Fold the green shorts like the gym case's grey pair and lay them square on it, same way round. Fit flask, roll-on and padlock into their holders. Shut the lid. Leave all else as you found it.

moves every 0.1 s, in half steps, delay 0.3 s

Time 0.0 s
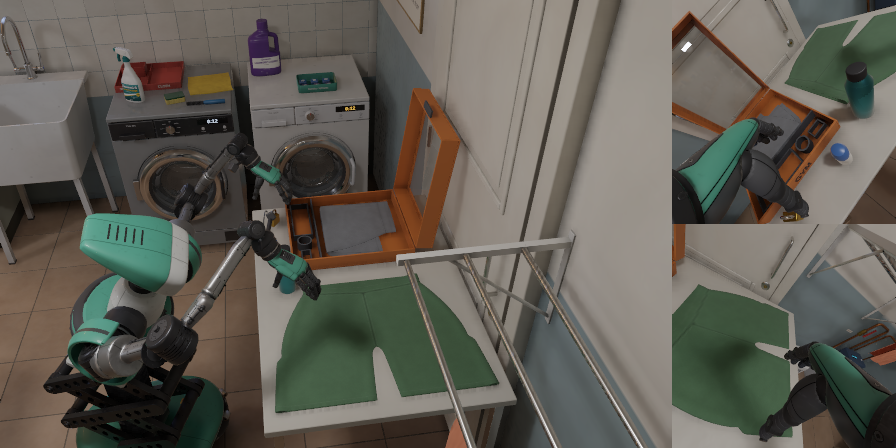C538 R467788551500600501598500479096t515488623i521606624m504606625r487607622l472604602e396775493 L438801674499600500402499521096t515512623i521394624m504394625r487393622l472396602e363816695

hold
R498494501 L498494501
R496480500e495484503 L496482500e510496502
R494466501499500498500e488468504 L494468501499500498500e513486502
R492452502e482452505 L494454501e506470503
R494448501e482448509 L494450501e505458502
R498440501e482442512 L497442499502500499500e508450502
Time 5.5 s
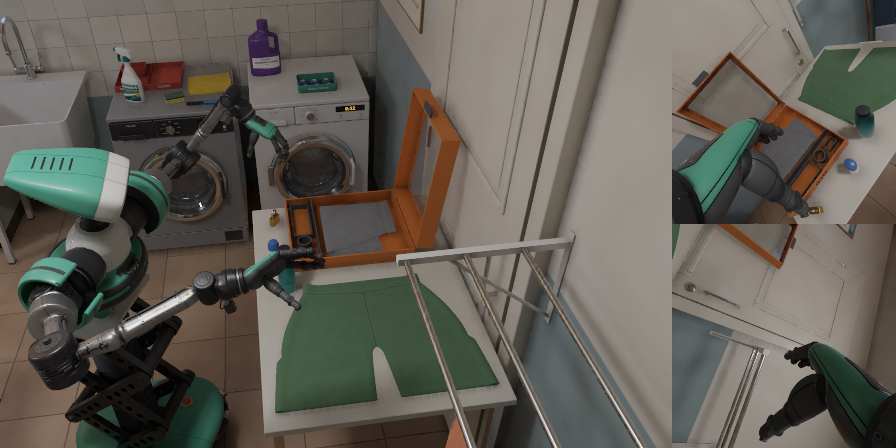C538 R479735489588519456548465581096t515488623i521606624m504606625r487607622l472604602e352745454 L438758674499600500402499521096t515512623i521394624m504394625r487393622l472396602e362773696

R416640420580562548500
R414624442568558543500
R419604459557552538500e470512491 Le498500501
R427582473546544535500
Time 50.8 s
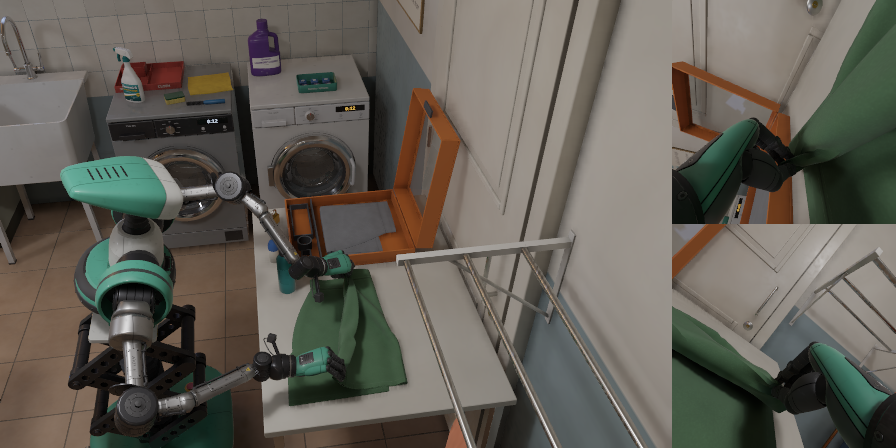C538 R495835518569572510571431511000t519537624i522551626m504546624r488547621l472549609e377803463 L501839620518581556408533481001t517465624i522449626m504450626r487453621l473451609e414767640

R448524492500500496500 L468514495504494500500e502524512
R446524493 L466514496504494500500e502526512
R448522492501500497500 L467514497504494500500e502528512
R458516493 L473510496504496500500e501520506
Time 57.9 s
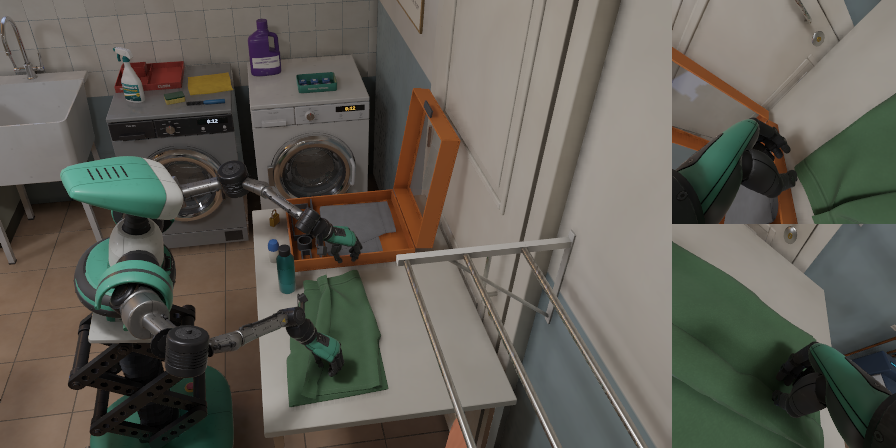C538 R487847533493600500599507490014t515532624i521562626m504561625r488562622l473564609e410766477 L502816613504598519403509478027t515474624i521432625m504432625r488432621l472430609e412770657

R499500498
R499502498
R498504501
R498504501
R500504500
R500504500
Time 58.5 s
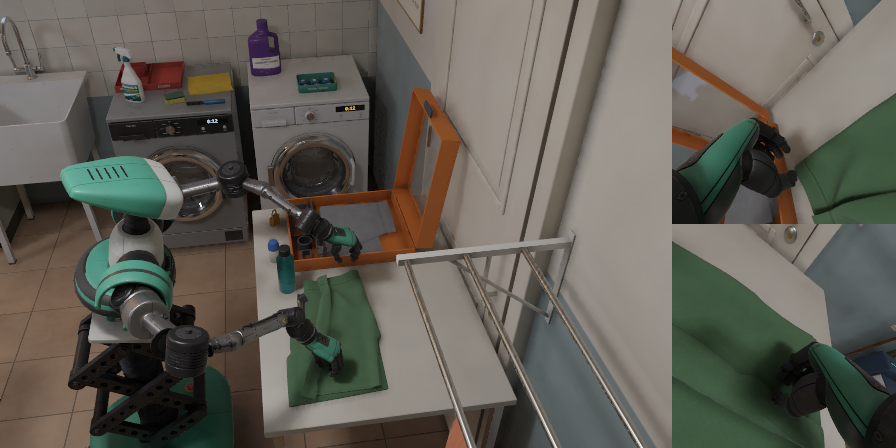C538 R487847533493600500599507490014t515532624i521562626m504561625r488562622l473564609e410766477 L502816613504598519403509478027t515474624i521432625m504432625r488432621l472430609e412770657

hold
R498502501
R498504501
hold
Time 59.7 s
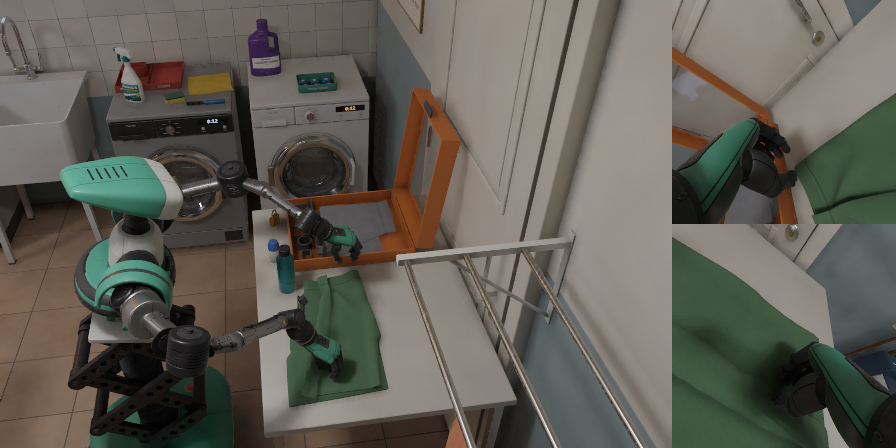C538 R486849533493600500599507490014t515532624i521561625m504561625r488562622l473564609e411767477 L502816613504598519403509478027t515474624i521432625m504432625r488432621l472430609e412770657

R494502501t500483499i500517499m501517499r500513500l500512500
R491500500t501477499i500524499m501523499r500514500l500516500
R493502499t501473498i500528498m500526498r500516500l500517500
R494502501t501475497i500526497m500525498r500515500
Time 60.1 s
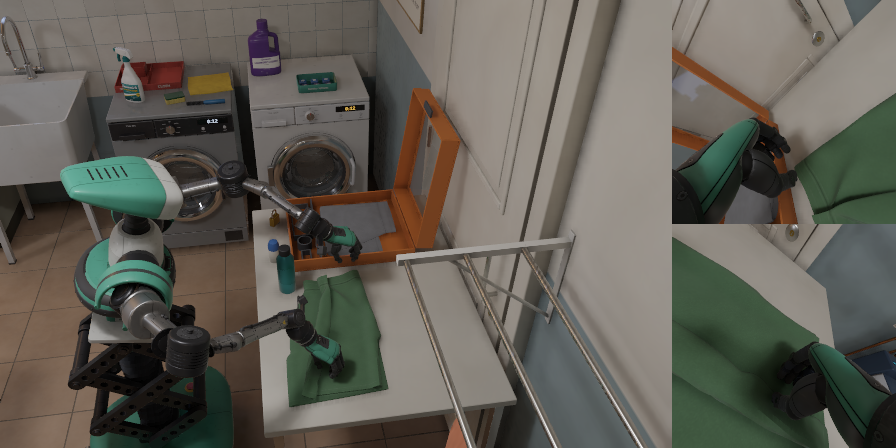C538 R486849533493600500599507490024t515527624i521566625m504567625r488568622l473570609e410767477 L502816613504598519403509478027t515474624i521432625m504432625r488432621l472430609e412770657

R494502501t500482497i500519497m500518498l501505499
R493502499t499498501i500511499m500510500r500504499l500503499
R493500499t500516503i500488503m499495502r500496499l500499500
R493500499t501536502i500473503m499485503l499499500
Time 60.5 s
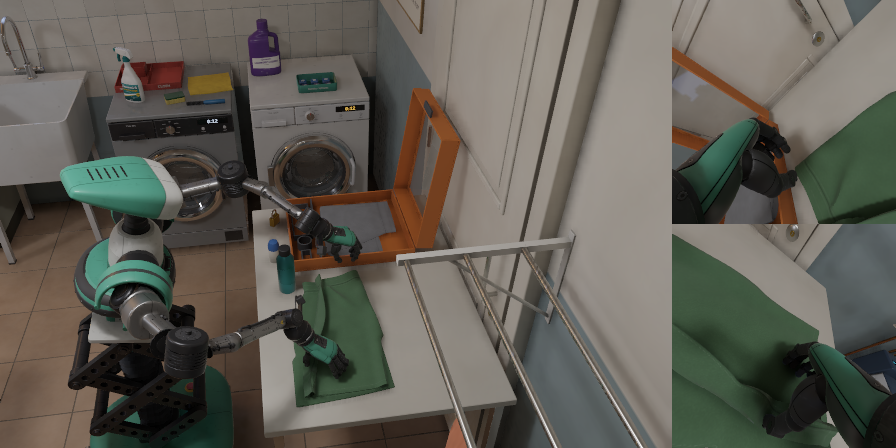C538 R484849533493600501599507490086t516496622i521597623m505597623r488588622l472589609e410767477 L502816613504598519403509478027t515474624i521432625m504432625r488432621l472430609e412770657

R493502499t503549494i499465500m500480501
R493504499t503542490i500471497m500483500r500497500l499500499
R491504500t502526489i500477495m500481498r500492500l499496499
R492502502t500506497i500487498m500483499r500487500l499491498
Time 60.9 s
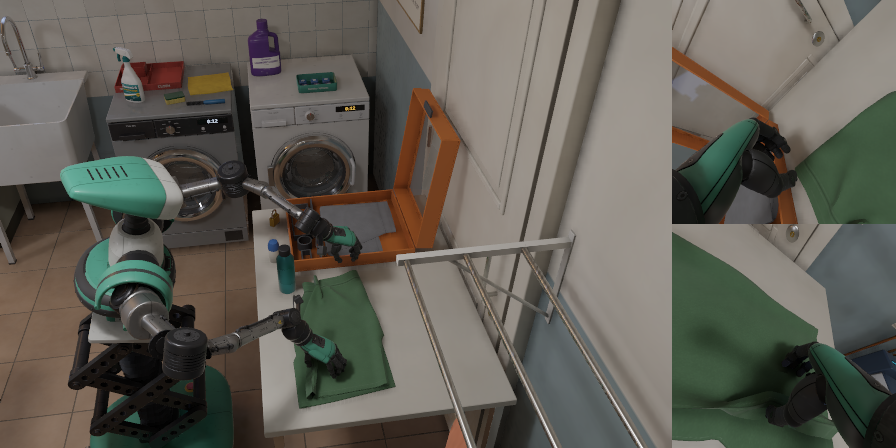C538 R483849533493600500599507490055t516518625i521584625m504591624r488586621l473584611e409767476 L502816613504598519403509478027t515474624i521432625m504432625r488432621l472430609e412770657

R492500502t499493503i500494500m500489500r500484500l500487498
R492500502t498489505i500498501m500497501r500486500l500488499
R491502500t498490505m500499501r500490500l500490500
R493502499t499492503i500500501r500494500
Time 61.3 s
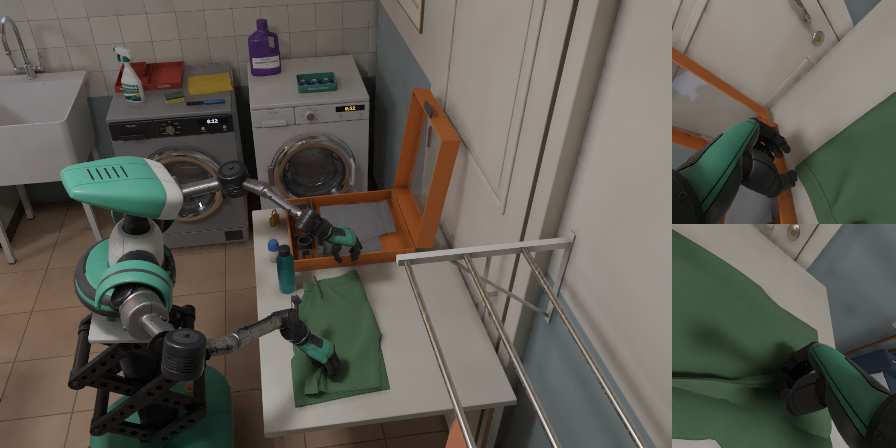C538 R482849534493600500599507490005t518545617i521561623m504569623r488575621l472575610e408767475 L502816613504598519403509478027t515474624i521432625m504432625r488432621l472430609e412770657

R493500499t499494502m500499501r500496500
R491502500r500497500l500498500
R491502500t500496501l500498500
Rm500499500r500498500
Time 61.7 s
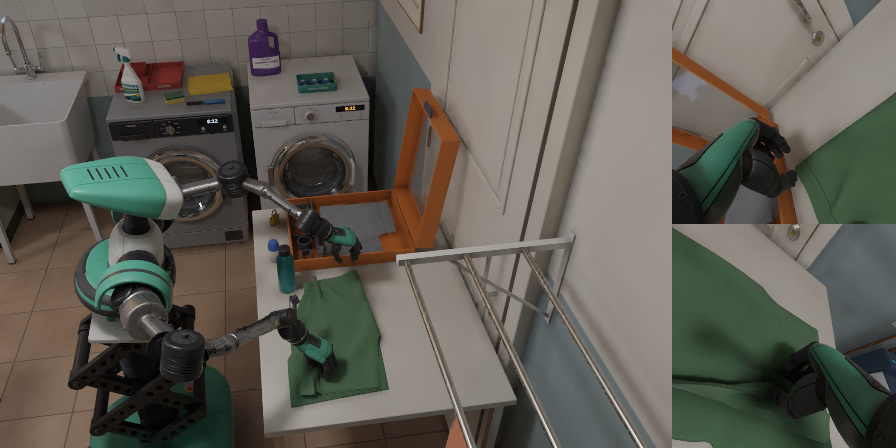C538 R481849534493600500599507490015t516534622i521561624m504568624r488562621l472564609e408767475 L502816613504598519403509478027t515474624i521432625m504432625r488432621l472430609e412770657

hold
hold
Rt499498501i500501501
R500498500500500500500r500501500l500501500
R497494499t499496501i500504501m500501501r500505500l500505500
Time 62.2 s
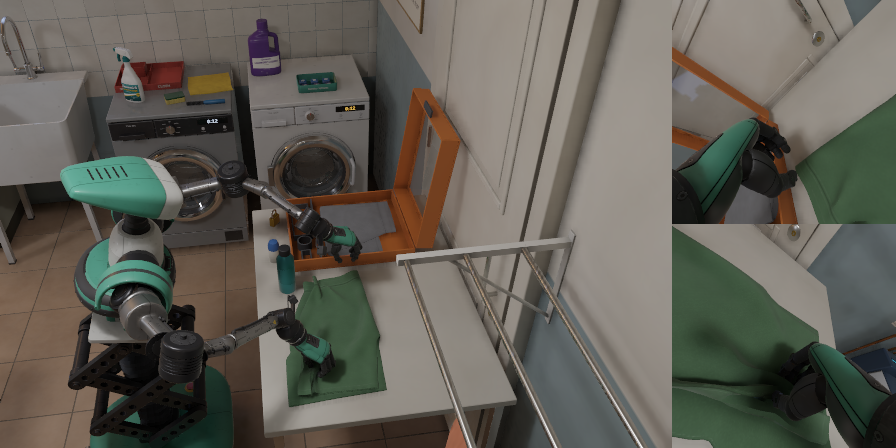C538 R479849534493600500599507490018t516530623i521561625m504567625r488559622l472561609e407768474 L502816613504598519403509478027t515474624i521432625m504432625r488432621l472430609e412770657

R496492500t500495500i500508500m500503500r500510500l500509500
R491490500t500495500i500508500r500510500l500509500
R488490502
R483492502
R480494501
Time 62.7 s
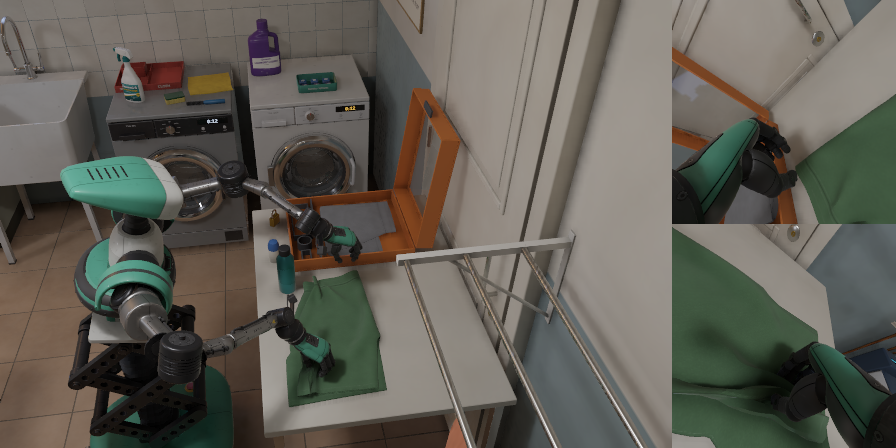C538 R479848534493600500599507490027t515526624i521566625m504569625r488566622l472568609e407768474 L502816613504598519403509478027t515474624i521432625m504432625r488432621l472430609e412770657

R482496500
R485494501
R488490502
R488486502
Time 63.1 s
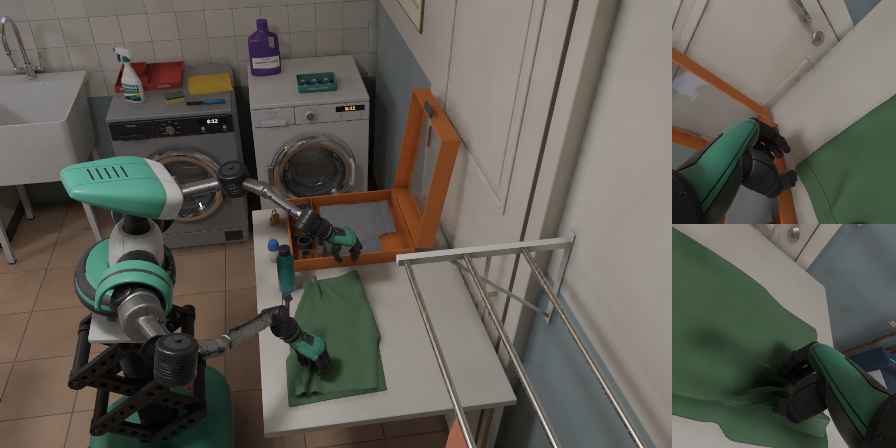C538 R475847534493600500599507490031t515524624i521570626m504570625r488571622l472572609e405768472 L502816613504598519403509478027t515474624i521432625m504432625r488432621l472430609e412770657

R488484502
R489482501
R493480499
R494480501
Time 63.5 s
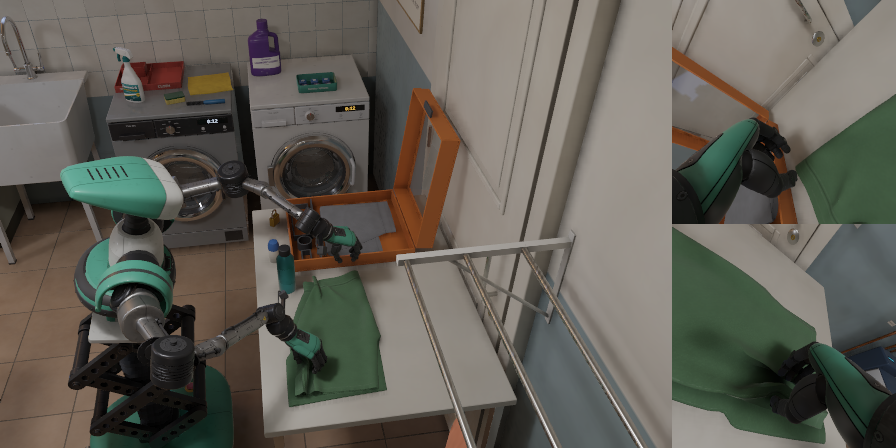C538 R473845534493600500599507490031t515524624i521570626m504570625r488571622l472572609e403768471 L502816613504598519403509478027t515474624i521432625m504432625r488432621l472430609e412770657

R496482500
R498488501
R500494500
hold
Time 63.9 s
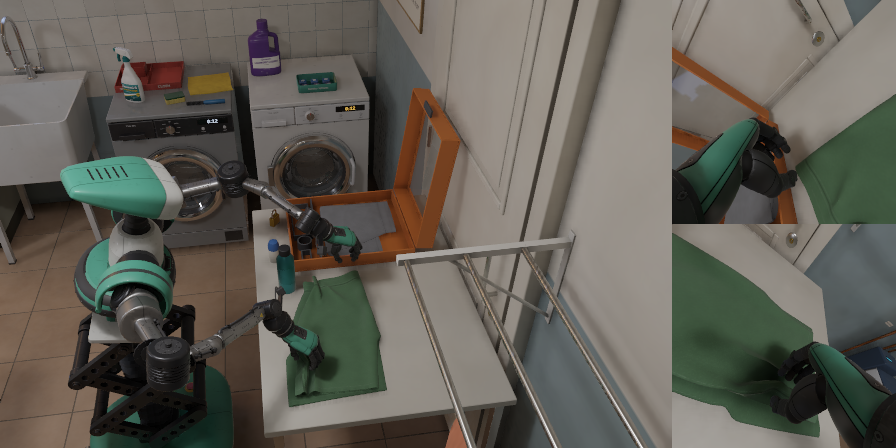C538 R471841534493600500599507491031t515524624i521570626m504570625r488571622l472572609e401768470 L502816613504598519403509478027t515474624i521432625m504432625r488432621l472430609e412770657

hold
hold
R501500497500498500500t500494500i500506500m500506500r500505500l500506500
R502500495t500489500i500511500m500511500r500511500l501510500
R502500492500496500500t500485500i500515500m500515500r500514500l500516500
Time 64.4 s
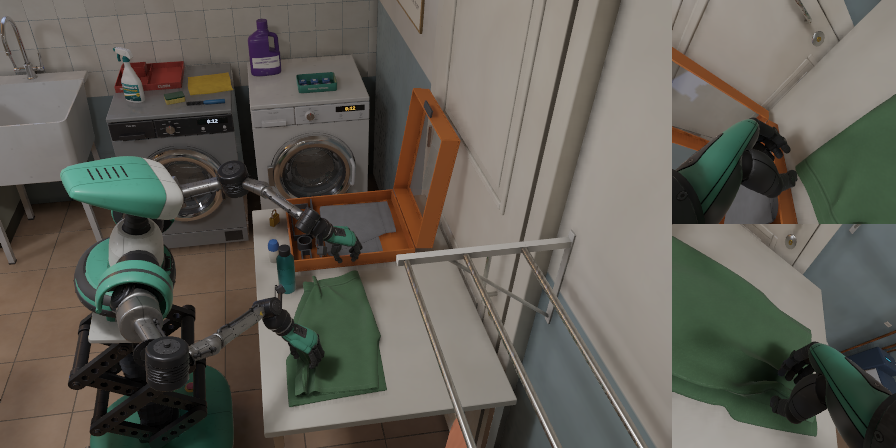C538 R471840534493600500599507490031t515524624i521570626m504570625r488571622l472572609e400768469 L502816613504598519403509478027t515474624i521432625m504432625r488432621l472430609e412770657

R504500491501496502500t500483500i500517500m500517500r500517500l500514499
R504500491t500482500i500517500m500517500r500517500l500512497
R502500492500498500500t500485500i500514500m500515500r500515500l500510496
R503500494500496500500l500509496
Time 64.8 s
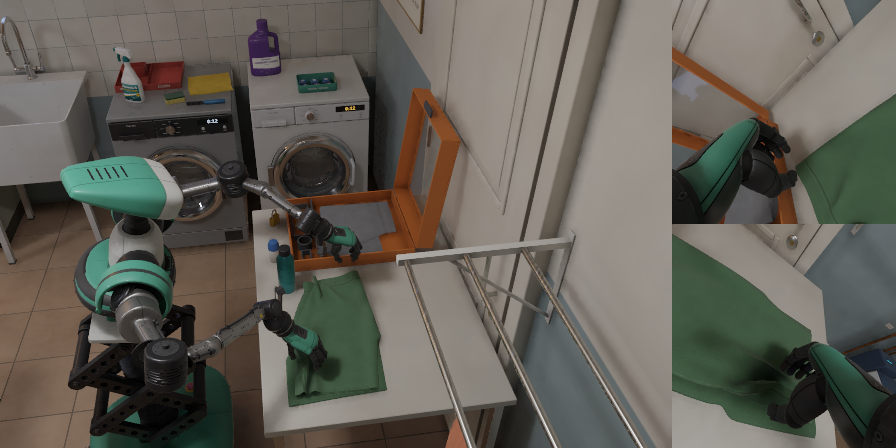C538 R471840533493600500599507493058t515511624i521584626m504584625r488584622l472587610e400768469 L502816613504598519403509478027t515474624i521432625m504432625r488432621l472430609e412770657

R503500494500496500500t500496500
R502500492501496502500m500501500
R502502492501496502500
R504500491
